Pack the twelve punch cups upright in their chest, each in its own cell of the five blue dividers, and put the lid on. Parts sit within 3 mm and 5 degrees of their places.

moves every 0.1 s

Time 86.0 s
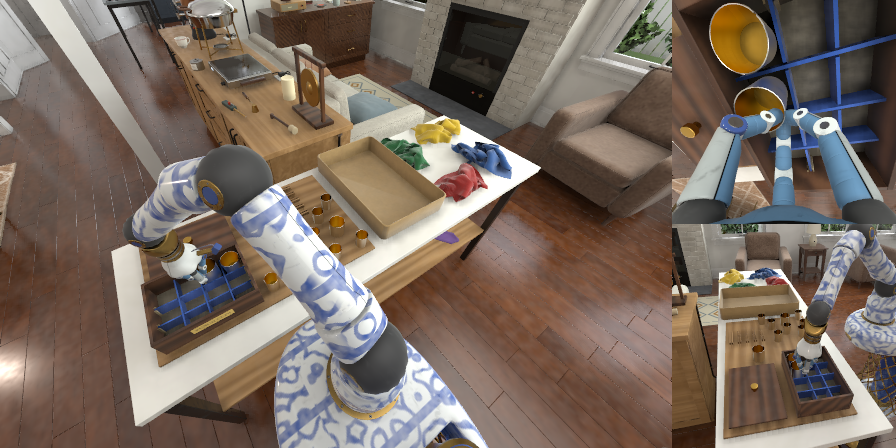C551 R403669342502599511478511403000t500490646i505503646m495502645e465559318

R500507500
R500502500
hold
hold
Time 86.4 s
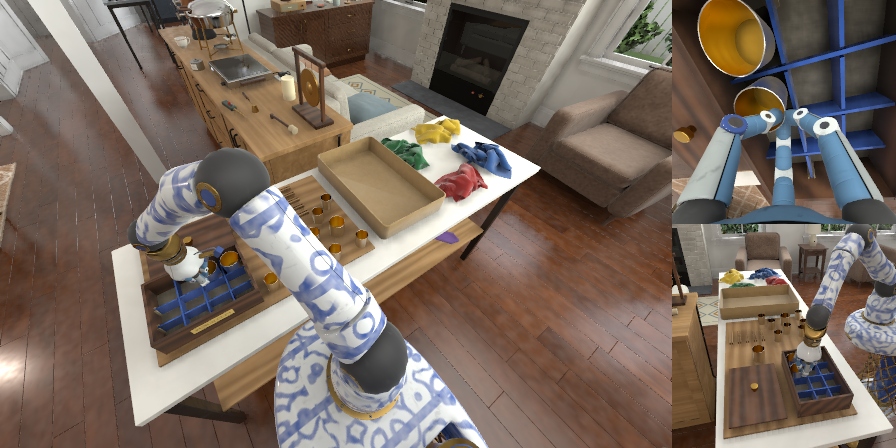C551 R403672342502599511478511403000t500490646i505503646m495502645e465560318

Rt500516491i479487484m520489485
R500500500t500505498i492495496m507496496
Rt500499500i501500500m499500500
Ri501501500m499501500
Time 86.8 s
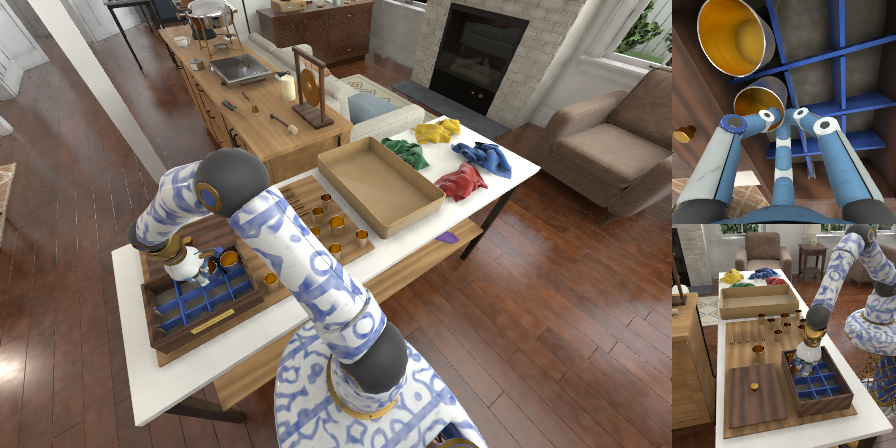C551 R403672342502599511478511403002t500488647i507504647m493503646e464561318

Rt500499499i501501499m499501499
R500498500t500499499i501501499m499501499
R500492500t500494500i506503500m494503500
R501486502t500491500i509505500m490506500
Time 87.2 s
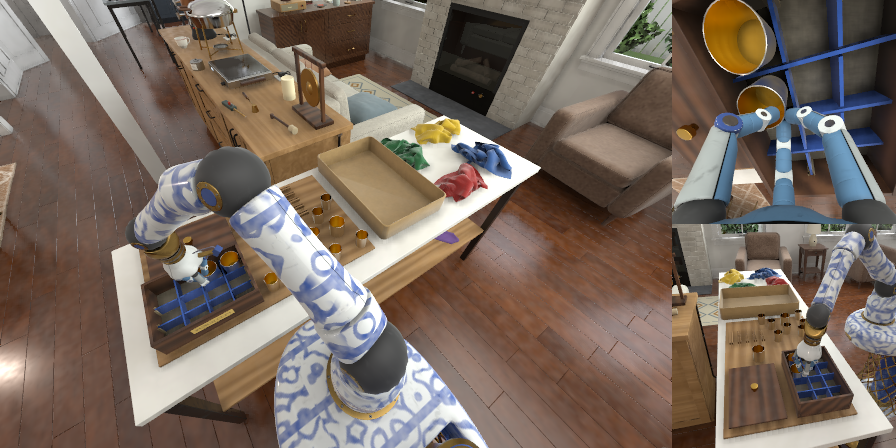C551 R403669342502599511478511403010t500484646i510506646m490506645e465560318

R503479509499501500500t500494500m491505501
R506476518t500498500i506503500m495503501
R511483532498500500500t500500501
R514492544497499500500
